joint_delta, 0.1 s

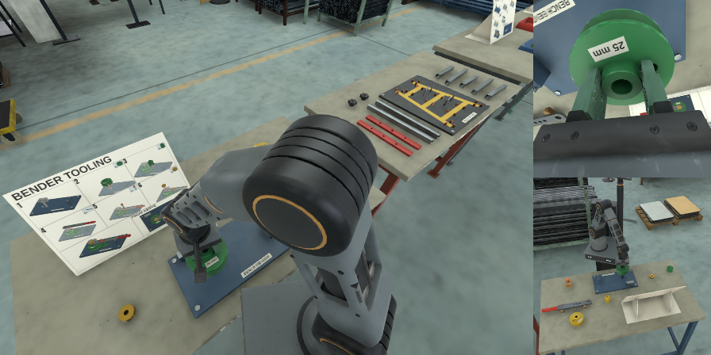R joints -51 17 125 0 39 33, 283 280 1009, -1 -1 -100, -30 95 0, 41. Torso joints 587. Base. Head -9 51. Camera 16 155 1609, 63 -9 -77, -15 -99 0

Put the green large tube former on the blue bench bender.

R502506501502490498490 B500500500
